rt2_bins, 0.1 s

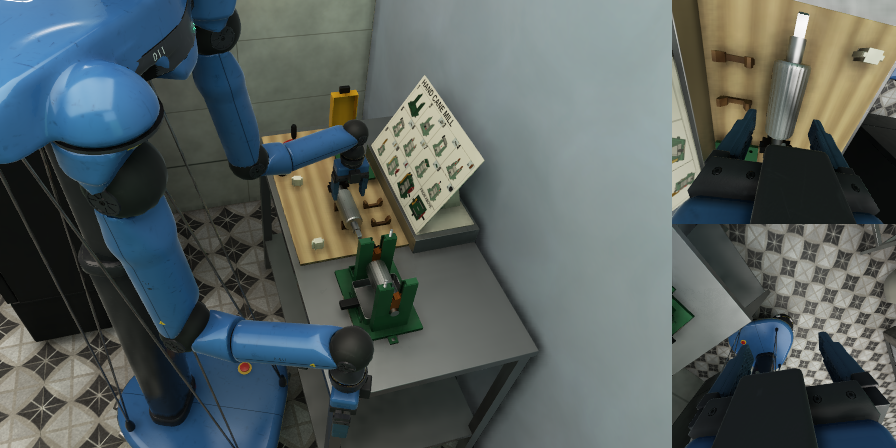R 422 -266 222, 0 0 -100, 0 -100 0, 94. L 368 452 114, 0 0 -100, -92 -39 0, 76. Base. Camera 404 -734 1253, -4 68 -73, 99 12 6

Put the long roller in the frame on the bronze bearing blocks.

0 128 128 128 128 128 128 0 128 128 124 128 128 128 50 128 128 128
